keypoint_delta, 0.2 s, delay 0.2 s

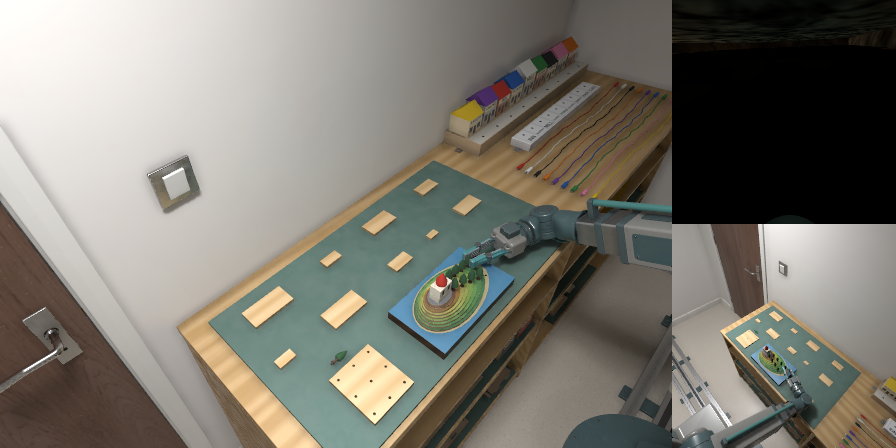R 273 802 725, -90 6 -43, 43 0 -90, 15. Base. Camera 1696, -5 68 74, 100 7 0

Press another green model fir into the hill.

R500499500506501486494501513 B500500500
